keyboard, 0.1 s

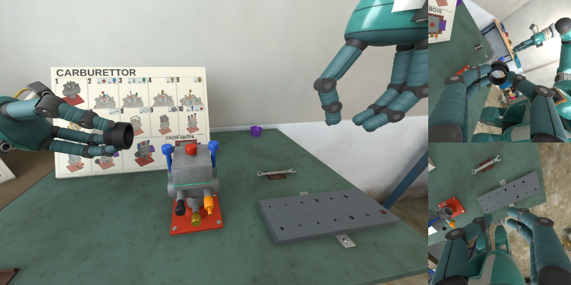R 200 65 201, -1 100 0, 98 1 -21, 24, tips 0 -21 145, 12 20 147, -12 20 147. L -162 91 198, 97 18 15, 23 -84 -49, 25, tips 0 20 145, 12 -22 147, -12 -23 147. Base. Head -9 29. Camera 283, 0 48 88, 100 0 0

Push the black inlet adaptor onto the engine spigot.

L> a6 f21 s3 i3 l2 x15
